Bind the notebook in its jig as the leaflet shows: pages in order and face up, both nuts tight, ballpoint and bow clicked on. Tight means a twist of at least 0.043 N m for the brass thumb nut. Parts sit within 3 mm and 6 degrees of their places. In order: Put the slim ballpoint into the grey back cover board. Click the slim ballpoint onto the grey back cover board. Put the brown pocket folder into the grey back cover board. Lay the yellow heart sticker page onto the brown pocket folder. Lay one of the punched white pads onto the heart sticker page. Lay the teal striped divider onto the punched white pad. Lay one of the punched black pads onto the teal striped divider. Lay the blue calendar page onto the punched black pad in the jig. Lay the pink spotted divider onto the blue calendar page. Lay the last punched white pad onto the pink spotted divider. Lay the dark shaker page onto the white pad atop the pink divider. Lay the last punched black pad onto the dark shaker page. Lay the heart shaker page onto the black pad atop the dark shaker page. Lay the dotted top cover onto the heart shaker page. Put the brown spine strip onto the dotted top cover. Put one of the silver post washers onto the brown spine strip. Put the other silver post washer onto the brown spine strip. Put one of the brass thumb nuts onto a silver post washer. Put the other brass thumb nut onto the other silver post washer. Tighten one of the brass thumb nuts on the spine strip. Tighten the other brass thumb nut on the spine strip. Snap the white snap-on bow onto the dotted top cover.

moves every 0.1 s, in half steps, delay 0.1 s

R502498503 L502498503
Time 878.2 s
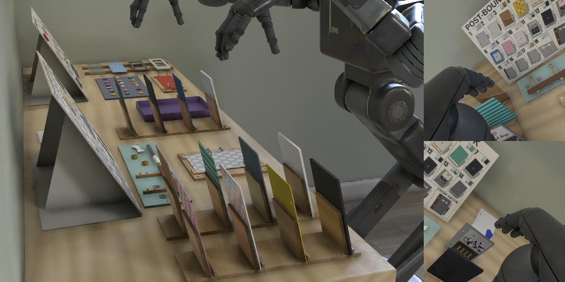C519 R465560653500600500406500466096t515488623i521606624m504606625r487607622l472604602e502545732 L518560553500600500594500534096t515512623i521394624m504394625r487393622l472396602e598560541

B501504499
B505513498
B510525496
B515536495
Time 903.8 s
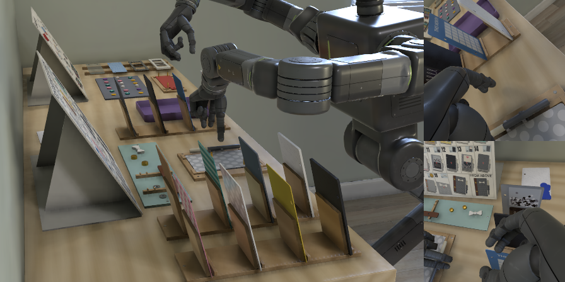C519 R481580656539573444408532478026t515526624i524567625m506567625r490540566l479539560e539559742 L500619608500600500528500404096t515512623i524396625m506394626r490460566l479461560e541568515

R508498471 L497482476502490499500t500486502i500509501m500510500
R514498444 L492468450502480496500t500484501i500510500m500512500
R519496407 L485450421506468494500t500489500m500511500
R525496382e449444454 L480436399506460491500t500491500i500502498m500512500
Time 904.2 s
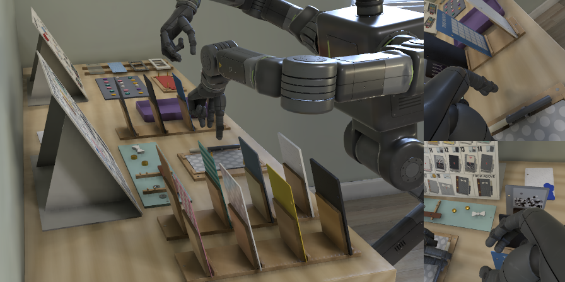C519 R482580649539573444408532478026t515526624i524567625m506567625r490540566l479539560e535555739 L499615602502600501537500407075t515497625i523408627m506405625r490460566l479461560e546566509

R528498366e442430439 L478424388508454490500t500489500i500505499m500512500
R529498363e439428427 L477424382507452488500t500488500i500510500m500512500
R529496363e438430414 L477424382509450487500t500490500i500511500m500512500
R529498363e439432401 L476430377509448487500t500491500i500511500m500512500
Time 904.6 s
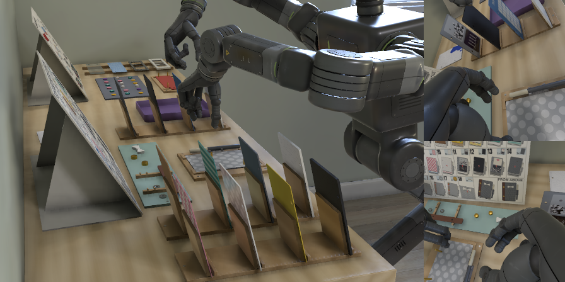C519 R487580623539574444408532478026t515526624i524567625m506567625r490540566l479539560e524541725 L494602581507599508563502423051t515484625i524416626m506420626r490460566l479461560e558560498

R529498363e445432388 L477438375507448488500t500491500i500511500m500507500
R529496363e454436383 L475448371507448488500t500497500i500512500m500506500
R527496367e460446378 L475458369507446488500t500496500i500506500
R525498380e469458385 L474468367509444487500t500498499m500502499
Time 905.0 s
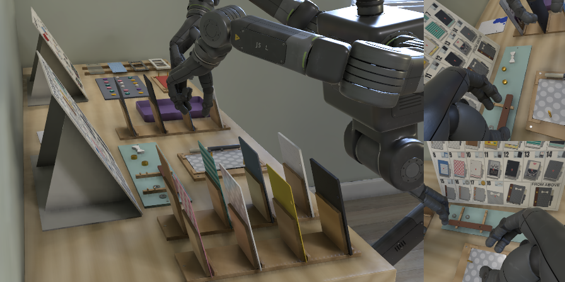C519 R492580596539574445408532478026t515526624i524567625m506567625r490540566l479539560e514529703 L489590556511598517586499450031t515476625i524430626m506431626r490460566l479461560e569557491

R521498406e480470406 L474478362509442487500t501489497i500504498m500505498r500500499l500499498
R513498439 L475490364509442487500t500499500i500502500m500501500r500500501l500499500
R506496472 L473502365506442487500i500501500r500500501e522500490
L474510367506442487500l500500501e511496495
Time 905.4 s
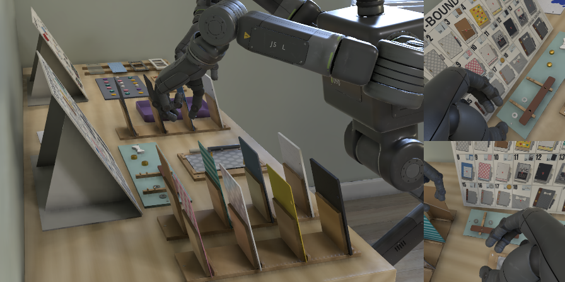C519 R496581579539574445408532478026t515526624i524567625m506567625r490540566l479539560e511524689 L484587529511595528599493486022t515471624i524433625m506434625r490460566l479460559e576556488

L474514370506444487500e506500498
L477512382507450488500t500501500e497500502
L483510406505460492500
L488504441502474496500
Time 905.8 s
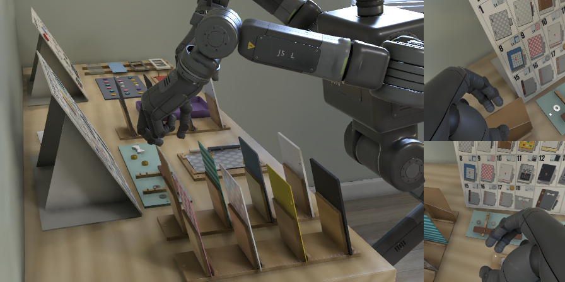C519 R496580579539573444408532478026t515526624i524567625m506567625r490540566l479539560e511524689 L479590505508593536596484521025t515473625i524433625m506433625r490460566l479460560e576556488

L496502472501486497500
L498498494
hold
hold
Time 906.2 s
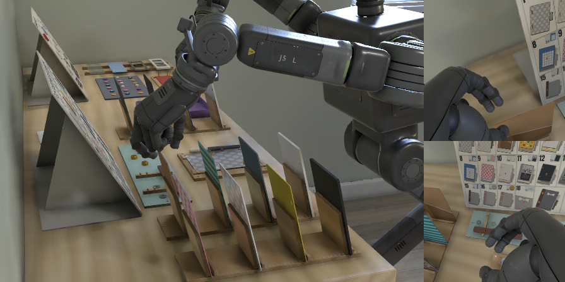C519 R496580579539573444408532478026t515526624i524567625m506567625r490540566l479539560e511524689 L478590499506592538594482530026t515474625i524433625m506433625r490460567l479460560e575556488

hold
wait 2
R500498504 L500496507
R499498506
hold
